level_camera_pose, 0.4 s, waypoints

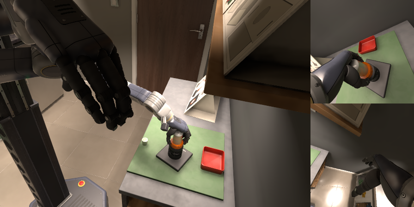R -81 171 244, 0 100 0, 84 0 -54, 96, tips 15 -12 123, 21 106 124, 4 106 125, -13 107 122, -28 104 102. L 138 657 623, -1 100 -1, -99 -1 -12, 53, tips 15 -12 125, 21 -81 126, 4 -80 125, -12 -74 122, -28 -76 109. Base. Camera 1592, 4 59 81, 100 -6 0
R480543311500600500584500446096t500500500i500500500m500500500r500500500l500500500 L534664406499600499401499488053t500500500i500500500m500500500r500500500l500500500 B500500500

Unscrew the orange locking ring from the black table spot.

L534664406499600500447499415038t501492499i500507499m500505500
